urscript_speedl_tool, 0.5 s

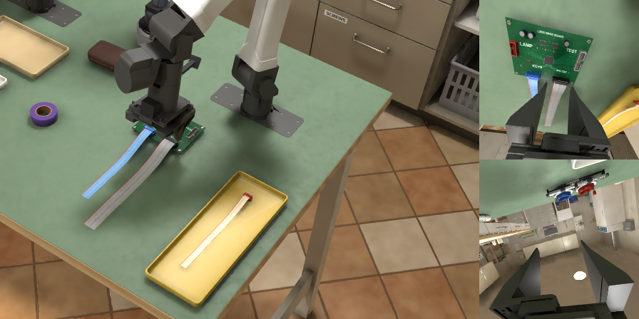R -542 1014 1323, -43 30 -86, 88 -8 -47, 75. L -51 1104 1122, -9 99 -13, 84 0 -53, 42. Camera 1148, 6 72 69, 100 -8 0

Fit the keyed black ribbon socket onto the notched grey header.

speedl(in_tool([0.000, 0.000, 0.000, 0.00, 0.00, 0.00]), a=5) # right
rq_move(0) # right
speedl(in_tool([0.000, 0.003, 0.023, -0.02, -0.02, 0.00]), a=5) # left
rq_move(112) # left
